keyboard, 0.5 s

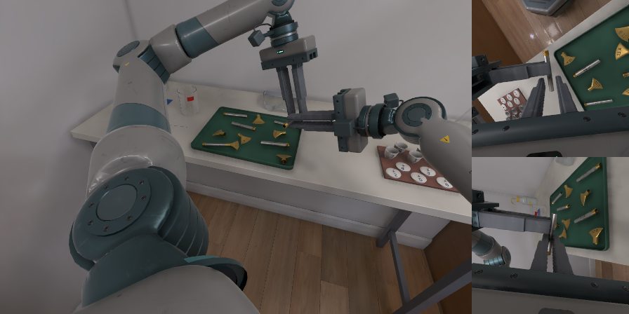R 149 320 512, -69 38 62, 28 92 -26, 10. L 161 306 544, 28 93 -25, -69 37 62, 24. Camera 469, 0 65 76, 100 0 0

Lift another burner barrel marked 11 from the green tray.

R> x10 L> a23 f8 w13 q14 j7
